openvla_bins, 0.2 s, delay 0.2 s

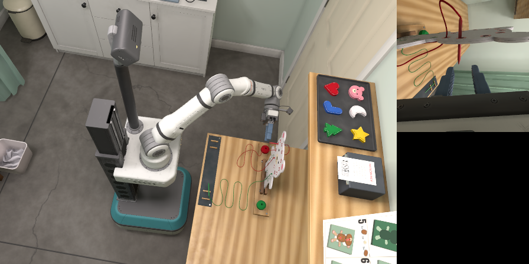R 325 27 1519, -17 96 -22, 1 -22 -98, 30. Base. Camera 1615, 7 -46 -89

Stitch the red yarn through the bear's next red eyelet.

129 133 129 125 137 126 70 128 128 128
